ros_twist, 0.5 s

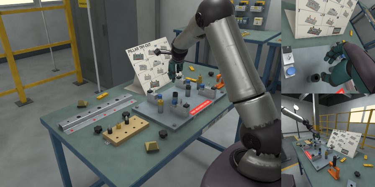R 597 -294 144, 0 0 -100, 72 -70 1, 30, tips 15 24 124, 24 69 125, 6 69 125, -10 40 66, -21 39 60. Base. Camera -62 555 591, 65 -61 -45, -70 -72 -4

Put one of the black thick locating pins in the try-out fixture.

twist: {linear: {x: 0.023, y: 0.284, z: -0.066}, angular: {x: 0.00, y: 0.00, z: 0.00}}
gripper: {position: 0.030}
thumb: {thumb_x: 0.000, thumb_y: 0.000, thumb_z: 0.000}
index: {index_x: 0.000, index_y: 0.000, index_z: 0.000}
middle: {middle_x: 0.000, middle_y: 0.000, middle_z: 0.000}
ring: {ring_x: 0.000, ring_y: 0.000, ring_z: 0.000}
little: {little_x: 0.000, little_y: 0.000, little_z: 0.000}
cmd_vel: {linear: {x: 0.000, y: 0.000}, angular: {z: 0.000}}
